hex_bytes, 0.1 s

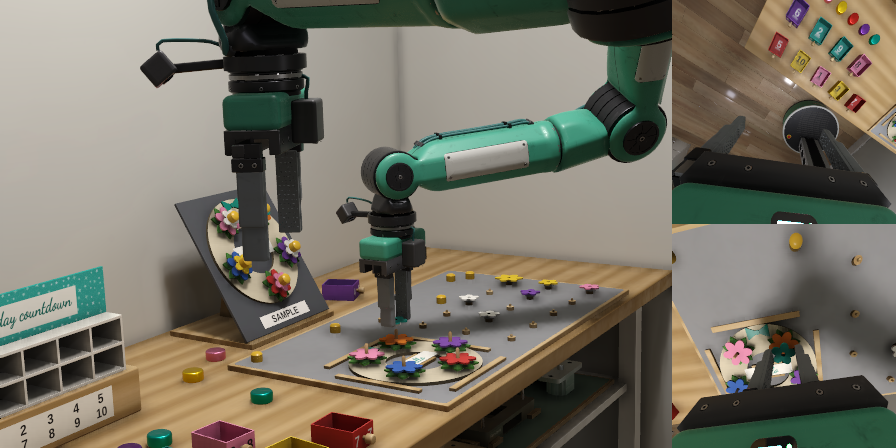R 70 419 1519, 1 100 1, 57 -1 82, 32. L -60 173 911, 0 100 0, 19 0 98, 110. Base. Camera 483, -1 18 98, 100 4 0

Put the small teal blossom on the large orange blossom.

7F78068118127FE7FEBE7800800800800800800000800800800
